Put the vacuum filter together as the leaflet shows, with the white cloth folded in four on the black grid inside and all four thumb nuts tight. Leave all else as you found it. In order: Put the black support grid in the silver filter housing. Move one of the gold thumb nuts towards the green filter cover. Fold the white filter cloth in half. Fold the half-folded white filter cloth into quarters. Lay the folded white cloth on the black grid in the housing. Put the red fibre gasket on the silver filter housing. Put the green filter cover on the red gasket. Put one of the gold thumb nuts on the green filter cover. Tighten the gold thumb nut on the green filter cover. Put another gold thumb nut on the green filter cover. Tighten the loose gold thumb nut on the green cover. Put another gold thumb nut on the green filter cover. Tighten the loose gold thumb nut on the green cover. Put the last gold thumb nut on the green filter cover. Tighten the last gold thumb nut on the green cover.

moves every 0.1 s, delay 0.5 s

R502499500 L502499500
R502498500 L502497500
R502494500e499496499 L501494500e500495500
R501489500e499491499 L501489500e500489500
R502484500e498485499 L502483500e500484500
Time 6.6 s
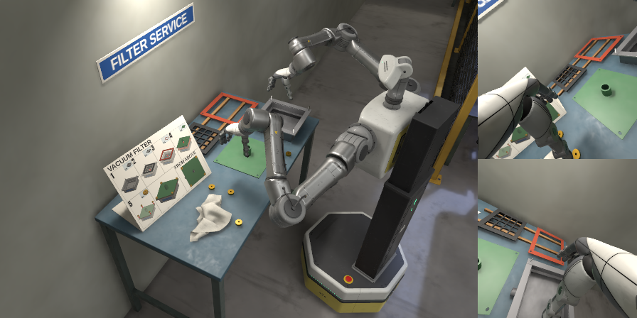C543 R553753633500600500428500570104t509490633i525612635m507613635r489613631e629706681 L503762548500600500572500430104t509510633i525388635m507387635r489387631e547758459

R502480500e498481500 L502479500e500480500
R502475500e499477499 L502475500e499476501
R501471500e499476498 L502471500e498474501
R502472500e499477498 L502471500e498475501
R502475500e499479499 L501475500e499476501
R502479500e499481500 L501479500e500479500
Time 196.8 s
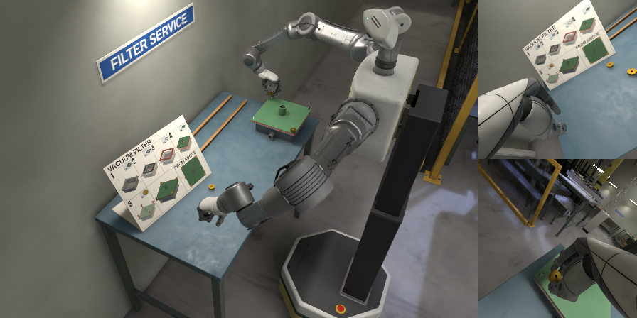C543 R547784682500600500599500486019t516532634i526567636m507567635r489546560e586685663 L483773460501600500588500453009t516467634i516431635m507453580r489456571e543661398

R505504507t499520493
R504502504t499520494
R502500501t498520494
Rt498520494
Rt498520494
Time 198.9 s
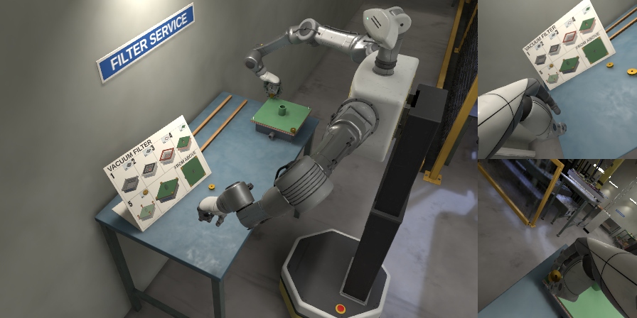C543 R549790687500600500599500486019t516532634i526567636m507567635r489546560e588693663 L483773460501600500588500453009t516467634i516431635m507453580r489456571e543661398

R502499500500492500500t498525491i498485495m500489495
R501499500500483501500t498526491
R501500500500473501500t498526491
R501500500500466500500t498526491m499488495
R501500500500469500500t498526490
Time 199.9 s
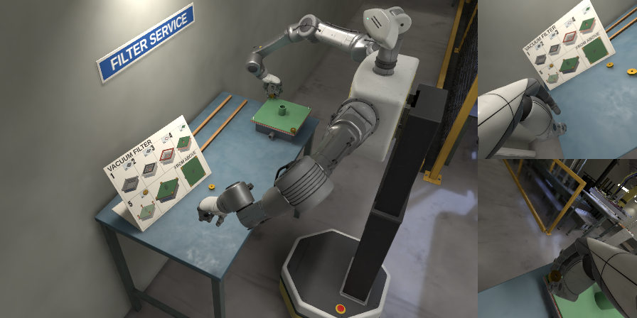C543 R549791687500600500597500526018t516532634i526568636m507566634r489546560e587685664 L483773460501600500588500453009t516467634i516431635m507453580r489456571e543661398

R500501503501538501500t498524491
R501500503500551501500t498524491
R501501503500558501500t498524491
R502501503500560500500t498524491
R502500503500560501500t498524491
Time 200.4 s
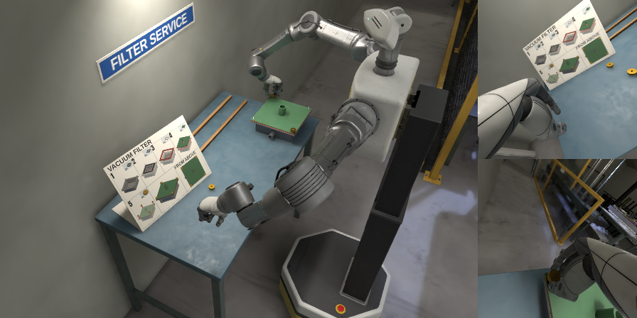C543 R550791687501600500595499532018t516533634i526568636m506565634r489546560e588687664 L483773460500600500588500453009t516467634i516431635m507453580r489456571e543661398

R503500502500559501500t498524491
R504500502500559501500t498524491
R504501502499560501500t498525491i497483494
R505500501499560501500t498525491
R505500501499560501500t498526491
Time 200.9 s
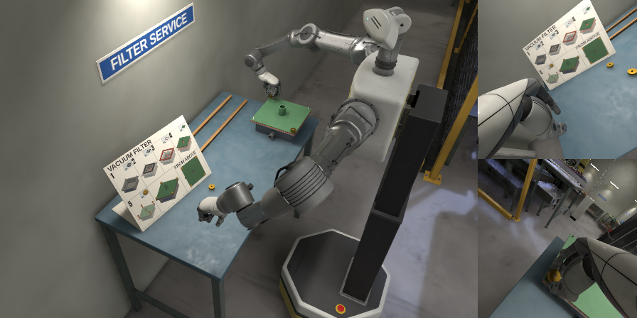C543 R549791687501600501583500445018t516533633i526568636m507565634r489546560e591703664 L483773460501600500588500453009t516467634i516431635m507453580r489456571e543661398

R505500500499560501500t498526491e563485522
R505500500499560501500t498526491
R505500499499560501500t498526491
R504500498500560502500t498526491m500494497
R504500498500560502500t498526491
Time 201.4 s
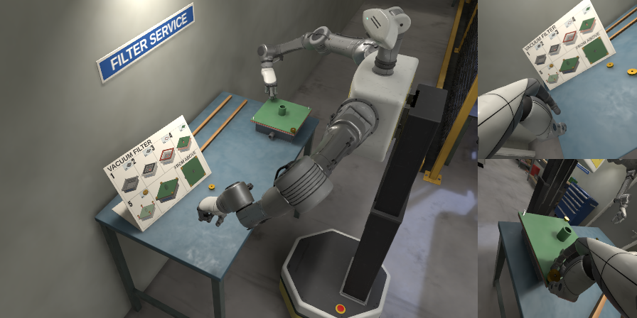C543 R548791687501600501505501400018t516532634i526568635m507564634r489546560e607705672 L483773460501600500588500453009t516467634i516431635m507453580r489456571e543661398

R503500497499560502500t497526491
R501500496499560501500t497525491
R500499495499560501500t497526490e466453499 Le499501500
R499498496499559502500t498527490e461466496
R501499498500560500500t503528490i497485495m499491496e473492497
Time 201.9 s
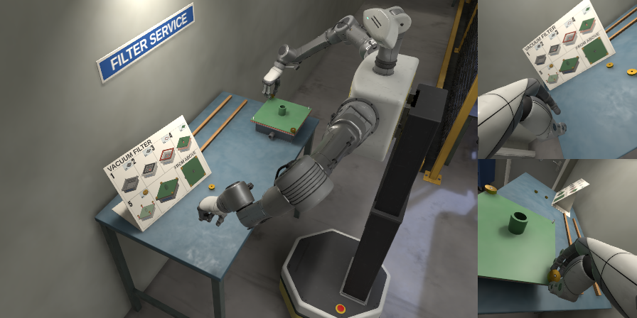C543 R549791688501600501411501454018t516532634i526568635m507565634r489546560e640693681 L483773460501600500588500453009t516467634i516431635m507453580r489456571e543661398

R502499498501560499500t503528490e476511497
R503500498500560498500t503527490
R502500499500559498500t503526491e458510492
R501500499501558498500t502525491m500493497
R501499499501551498500t502525491e458510489
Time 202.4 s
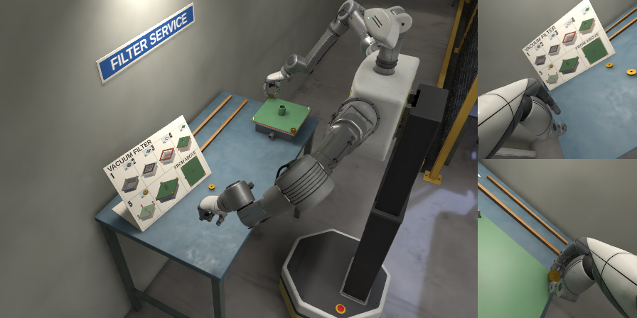C543 R549791688499600499411499545018t515532634i526567635m507564634r489546560e632677680 L483773461500600500588500453009t516467634i516431635m507453580r489456571e543661398

R501500500501541499500t502522493i498487496m500495498
R501500500501525499500t501509498i499495499m500498499
R501500501500511499500t500499500i499500500m500500499
Ri500501500m500501500
hold
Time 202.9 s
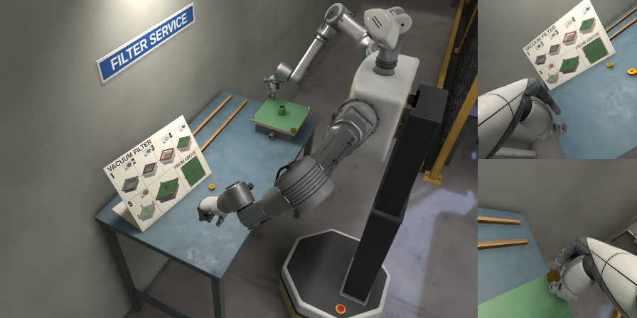C543 R549791687499600499502501600017t516532634i526568636m506563634r489546560e614683677 L483773460501600500588500453009t516467634i516431635m507453580r489456571e543661398

Rt500501500i500501500m500501500
Rt500499500i500502500m500502500
Rt500497500i500504500m500505500
Rt500497499m500504500
R502499500r500500501
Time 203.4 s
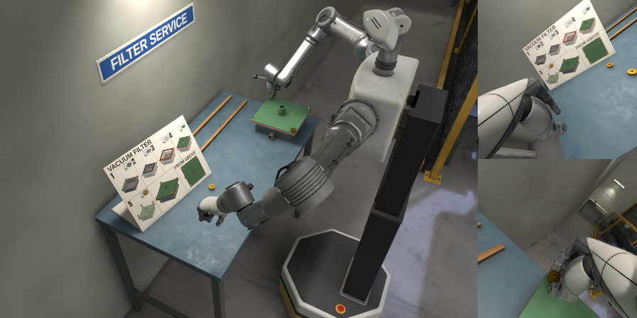C543 R549791687500600500531500595021t515529634i526569636m506564633r489546560e609684675 L483773460501600500588500453009t516467634i516431635m507453580r489456571e543661398

Rt500501500m500503501r500498505
R502496499500497500500t500498500i500504499m501506501r500499506
R501492499500493500500m501506501r500499506
R501489499500483500500r500499506e509488503
R501488500500473501500e519486506
R502491501500459501500t500500501r500499503e529486508
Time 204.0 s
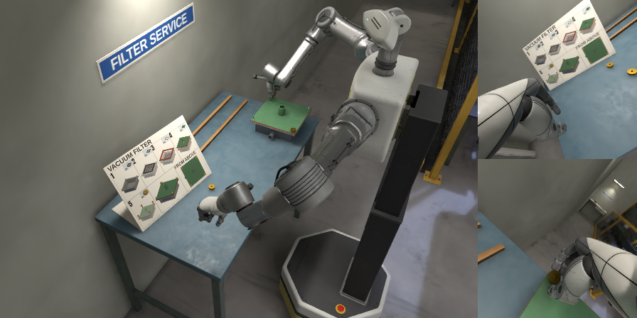C543 R549791687500600500531500595029t515526633i526573636m506570634r489546561e609684675 L483773460501600500588500453009t516467634i516431635m507453580r489456571e543661398

R503497501500447501500e541490510
R503499501500440501500i499499500
R504500500499438500500
R503500501499437501500e537498504
R502500501499437501500
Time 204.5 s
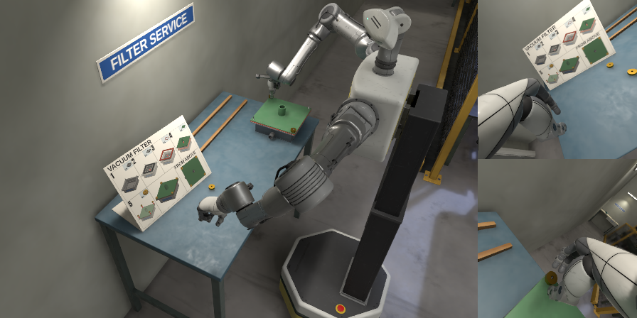C543 R549787687500600500509500600036t514525633i526577635m507576635r489544570e614680677 L483773460501600500588500453009t516467634i516431635m507453580r489456571e543661398

R503500501499437501500
R503499501499438500500
R505499502499438500500
R503499502498438500500
R502500502498438500500
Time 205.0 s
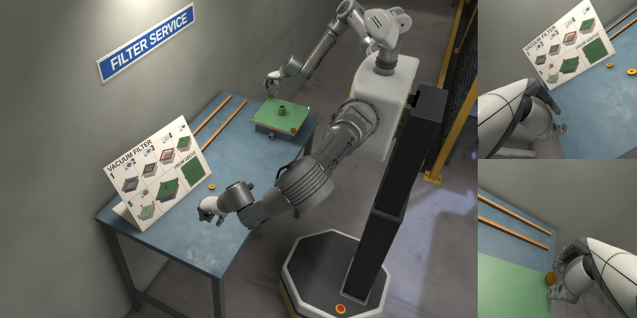C543 R549787687501600501414500551035t514525634i525576635m507576635r489543571e636676681 L483773460501600500588500453009t516467634i516431635m507453580r489456571e543661398

R500499500498438500500
R499499500499438499500
R499498500500438499500
R499498499500438499500
R500498499500438498500e434518471
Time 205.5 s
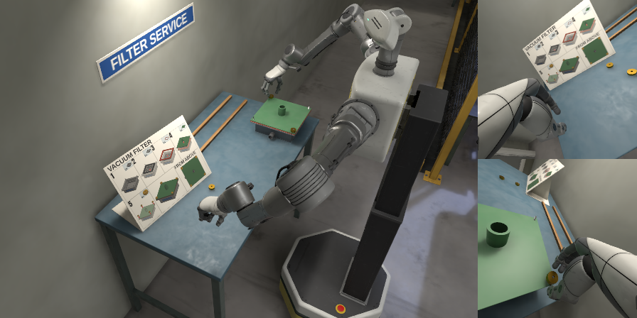C543 R550787687500600502410501456035t514525634i525576635m507576635r489543571e637685681 L483773460500600500588500453009t516467634i516431635m507453580r489456571e543661398

R500498498500438498500
R499497498501438498500
R500499498501438499500
R500498498501438499500
R502499499501437499500
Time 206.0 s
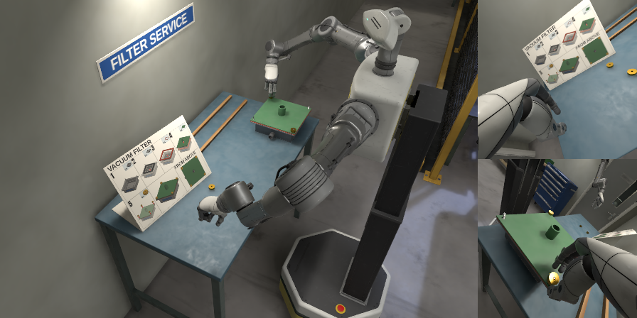C543 R550787688498600500498500400035t514525634i525576635m507576635r489543571e611697675 L483773460501600500588500453009t516467634i516431635m507453580r489456571e543661398

R501500499501438499500t500502500
R501503499501447499500i500501500e491478496
R501506499501458499500t501507499i500498500m500498500r500500499e499491500
R501508500501471499500t500501500i500499501m500499501r500500501e501501501
R501509500501483500500t500504499i500499500m500499500r500500501
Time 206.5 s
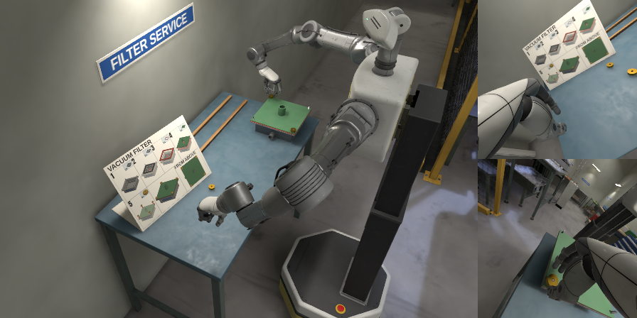C543 R549787687499600499593501462035t514525634i525576635m507576635r489543571e589690664 L483773460501600500588500453009t516467634i516431635m507453580r489456571e543661398

R501507500500492500500t500506498i500498499m500498499r500500499
Rt501508498i500498499m500497499r500500497
Rt501509498i500497499m500497499r500500497
Rt501509499m500497500r500500497
Rt501510498i500497500m500498499r500501497
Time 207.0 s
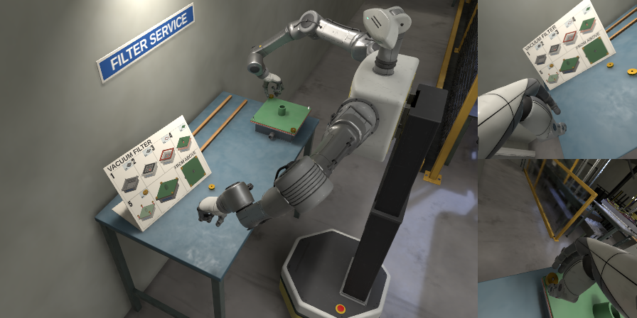C543 R549790687500600500593500537031t515528634i525575636m507575635r489543571e588684665 L483773460501600500588500453009t516467634i516431635m507453580r489456571e543661398

Rt501511497m500498499
Rt501512497i500497500m500497499r500501498
Rt501513496i500496499
Rt501515496m500496499r500501499
Rt501516496i499495499r500500499
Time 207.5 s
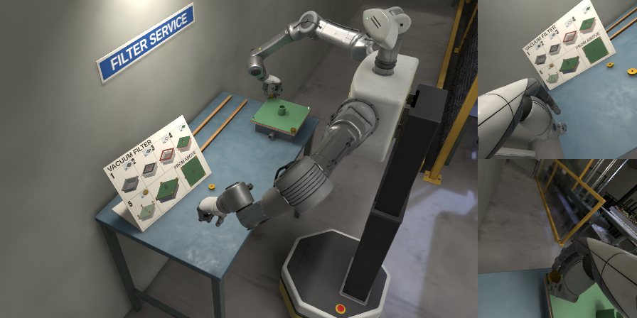C543 R548791687500600500591500541023t515532634i525572634m507571634r489543568e588684664 L483773460501600500588500453009t516467634i516431635m507453580r489456571e543661398

Rt501517495m500496499r500500499
Rt502518495i499495499r500500498
R504500501500501500500t502520494i499494499m499495499
R502500502500510500500t502521493i499494498m499495498r500501499
R501501502500523500500t502522493i499493498m500494498r500501499
R500501502500539500500t502522492i499492497
R501500503500551500500t502523492m500493497
R502501503500558500500t502524491i499489497m499490496r500500499
R503501503500559500500t502525491
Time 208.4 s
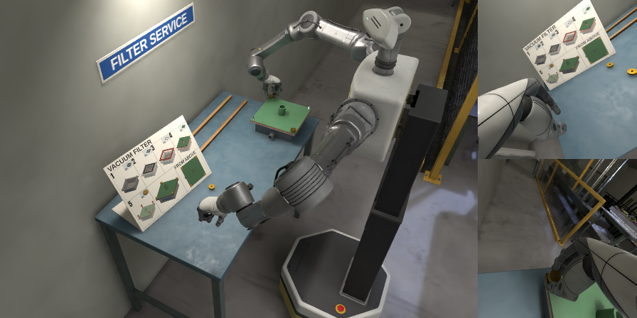C543 R548791687500600500591500541020t516533634i525570635m507568634r489545563e588684664 L483773460501600500588500453009t516467634i516431635m507453580r489456571e543661398

R503500502500559501500t502526491i498488497m500489496
R504500502501560501500t502525491r500501499
R504501501500560501500t502525491i498487496
R504501501500560501500t502525491
R504500501499560501500t502525490e551492528
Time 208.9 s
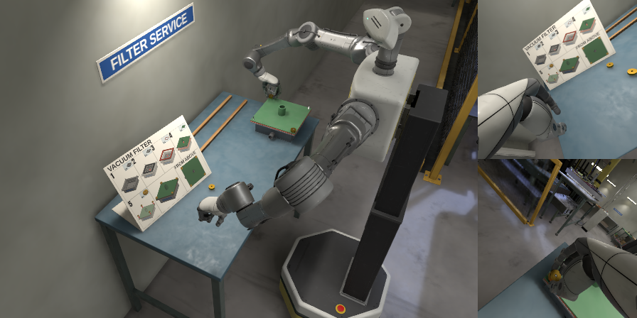C543 R548791687501600500593499463019t516535633i526570635m506569634r489546562e588702662 L483773460501600500588500453009t516467634i516431635m507453580r489456571e543661398

R504500501499560501500t502525490e559486527
R504500501499560501500t502525490
R503500500500560501500t502525491
R503500500500560502500t502525491
R502500499500559502500t502525491
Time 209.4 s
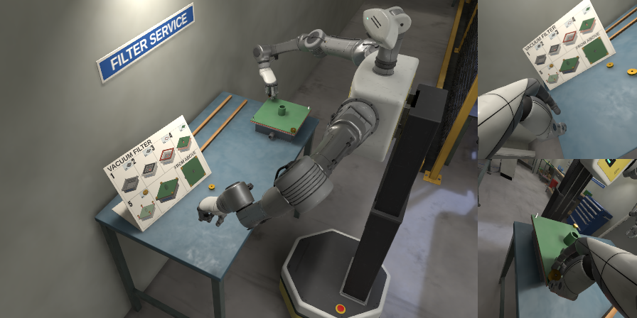C543 R548791688501600501526501403019t516535634i526570635m507569634r489547561e601707668 L483773460501600500588500453009t516467634i516431635m507453580r489456571e543661398

R502500499500559502500t502525490
R501500499500560502500t502525490
R500500498499558502500t502525490
R499499498499556502500t502525491e470456499 Le499501501
R498498499500556502500t502526491i498489497e462465496
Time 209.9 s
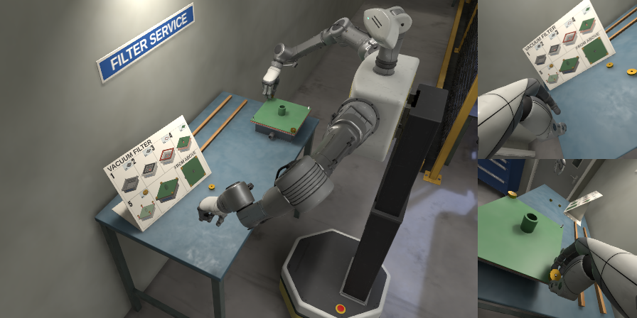C543 R549791688502600501429502429019t516535634i526570635m507569634r489547561e631697679 L483773460501600500588500453009t516467634i516431635m507453580r489456571e543661398

R499499500501558500500t502528490i498491497e469488496
R500499500501559499500t502528489m500492496e474504497
R501500500500559498500t503529489
R501500500501559498500t503529489e457507492
R500500500501560498500t502528489
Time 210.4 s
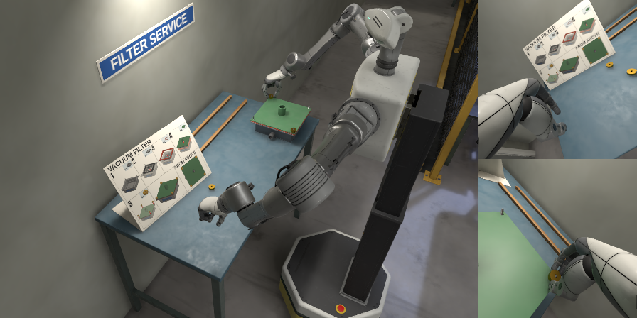C543 R549791687499600499403500522019t516533634i525568634m507568634r489547561e636681681 L483773460500600500588500453009t516467634i516431635m507453580r489456571e543661398

R500499500501553499500t502528490e458509489
R500499500501543499500t502526490m499491497
R500499501501528499500t501513497i499495499m500495499
R501499501501513499500t500499500i500499500m500499500
Ri500500499m501500500
